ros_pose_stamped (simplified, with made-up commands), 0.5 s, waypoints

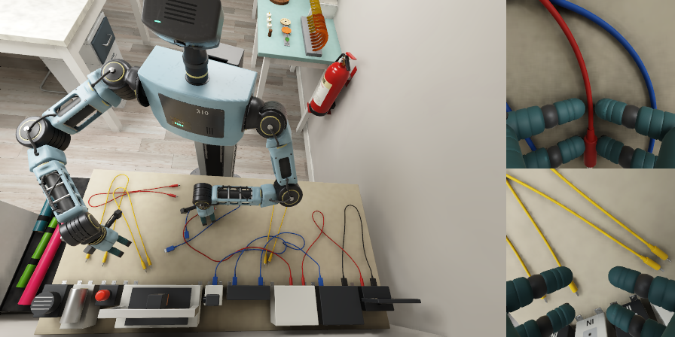R 497 -179 101, -1 0 -100, 22 98 0, 26, tips 19 -21 109, 19 21 109, -19 21 109, -19 -21 109. L 286 72 -8, 0 0 -100, -83 -56 0, 7, tips 19 11 108, 19 -12 108, -19 -12 108, -19 12 108. Base. Camera 549 212 984, -47 1 -88, -22 97 13
right_pose: {position: {x: 0.4972, y: -0.1795, z: 0.1009}, orientation: {x: -0.110, y: -0.994, z: 0.000, w: 0.003}}
right_gripper: {position: 0.0264}
right_thumb: {thumb_x: 0.0186, thumb_y: -0.0213, thumb_z: 0.1093}
right_index: {index_x: 0.0186, index_y: 0.0214, index_z: 0.1089}
right_middle: {middle_x: -0.0186, middle_y: 0.0212, middle_z: 0.1091}
right_ring: {ring_x: -0.0186, ring_y: -0.0213, ring_z: 0.1092}
left_pose: {position: {x: 0.2865, y: 0.0721, z: -0.0083}, orientation: {x: 0.882, y: -0.470, z: -0.001, w: 0.002}}
left_gripper: {position: 0.0069}
left_thumb: {thumb_x: 0.0186, thumb_y: 0.0109, thumb_z: 0.1083}
left_index: {index_x: 0.0186, index_y: -0.0122, index_z: 0.1082}
left_middle: {middle_x: -0.0186, middle_y: -0.0122, middle_z: 0.1083}
left_ring: {ring_x: -0.0186, ring_y: 0.0122, ring_z: 0.1083}
base: {forward: 0.0000, left: 0.0000, turn_left: 0.000}

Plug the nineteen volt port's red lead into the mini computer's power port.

right_pose: {position: {x: 0.4976, y: -0.1793, z: 0.1009}, orientation: {x: -0.111, y: -0.994, z: 0.001, w: 0.003}}
right_gripper: {position: 0.0267}
right_thumb: {thumb_x: 0.0186, thumb_y: -0.0212, thumb_z: 0.1094}
right_index: {index_x: 0.0186, index_y: 0.0224, index_z: 0.1084}
right_middle: {middle_x: -0.0186, middle_y: 0.0210, middle_z: 0.1090}
right_ring: {ring_x: -0.0186, ring_y: -0.0210, ring_z: 0.1090}
left_pose: {position: {x: 0.2858, y: 0.0733, z: -0.0115}, orientation: {x: 0.883, y: -0.470, z: -0.002, w: 0.001}}
left_gripper: {position: 0.0004}
left_thumb: {thumb_x: 0.0186, thumb_y: 0.0026, thumb_z: 0.1088}
left_index: {index_x: 0.0186, index_y: -0.0043, index_z: 0.1087}
left_middle: {middle_x: -0.0186, middle_y: -0.0132, middle_z: 0.1093}
left_ring: {ring_x: -0.0186, ring_y: 0.0132, ring_z: 0.1094}
base: {forward: 0.0002, left: 0.0000, turn_left: 0.000}
